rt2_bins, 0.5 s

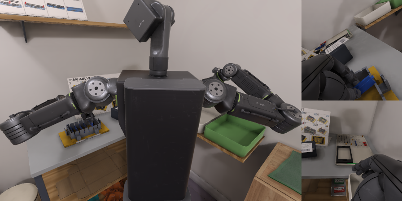R 324 -268 286, -11 51 -85, 98 18 -2, 81, tips 13 -10 103, 18 89 104, 3 90 105, -11 90 102, -24 88 86. L 349 365 72, -6 -29 -96, -64 75 -19, 1, tips 12 -32 105, 20 -46 106, 5 -46 106, -8 -34 50, -18 -34 46. Base. Camera -472 59 578, 92 -6 -40, -5 -100 4

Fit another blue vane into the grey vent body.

0 128 128 128 128 128 128 0 128 128 128 128 128 128 128 128 128 128 128 128 128 128 128 128 128 150 128 128 128 255 127 130 128 128 128 128 128 127 128 128 129 129 128 128 129 128 128 128
